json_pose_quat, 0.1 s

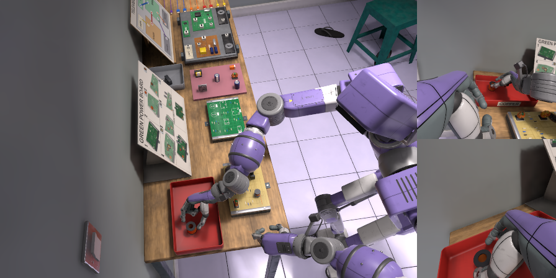R 721 57 51, 40 60 -69, 83 -56 0, 29, tips 15 16 124, 15 77 126, 6 43 74, -10 40 66. L 484 156 156, 10 -69 -72, -99 -14 0, 5, tips 17 -33 107, 18 -61 108, 6 -44 74, -10 -40 66. Base. Camera 625 542 1197, 0 -59 -81, -99 12 -8
{"right": {"position": [0.721, 0.057, 0.051], "rotation": [0.185, -0.812, -0.432, -0.345], "gripper": 0.029, "thumb": [0.015, 0.016, 0.124], "index": [0.015, 0.077, 0.126], "middle": [0.006, 0.043, 0.074], "ring": [-0.010, 0.040, 0.066]}, "left": {"position": [0.484, 0.156, 0.156], "rotation": [0.246, 0.699, -0.608, 0.284], "gripper": 0.005, "thumb": [0.017, -0.033, 0.107], "index": [0.018, -0.061, 0.108], "middle": [0.006, -0.044, 0.074], "ring": [-0.010, -0.040, 0.066]}, "base": [0.000, 0.000, 0.000]}

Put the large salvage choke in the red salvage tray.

{"right": {"position": [0.707, 0.041, 0.084], "rotation": [0.200, -0.793, -0.467, -0.337], "gripper": 0.026, "thumb": [0.015, 0.019, 0.124], "index": [0.015, 0.073, 0.126], "ring": [-0.010, 0.040, 0.065]}, "left": {"position": [0.483, 0.155, 0.157]}}
